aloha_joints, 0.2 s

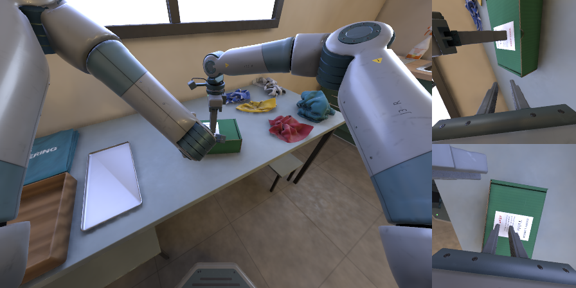R joints 111 9 -112 77 -63 75 -35, 666 15 112, -1 7 -100, 100 9 -1, 25. L joints 124 11 -125 135 -122 97 48, 586 129 161, 80 33 -49, -51 -5 -86, 34. Torso joints 576. Base. Head 0 43. Camera 140 -2 506, 73 0 -69, 0 -100 0
[2.162, 0.187, -2.186, 2.364, -2.121, 1.691, 0.844, 0.27, 1.939, 0.154, -1.963, 1.336, -1.092, 1.301, -0.612, 0.20, 0.576, 0.000, 0.000, 0.000, 0.001, 0.749]

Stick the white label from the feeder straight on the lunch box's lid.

[2.280, 0.424, -2.184, 2.355, -1.987, 1.491, 0.531, 0.31, 1.988, 0.240, -1.949, 1.355, -1.070, 1.359, -0.671, 0.25, 0.576, 0.000, 0.000, -0.001, 0.002, 0.749]
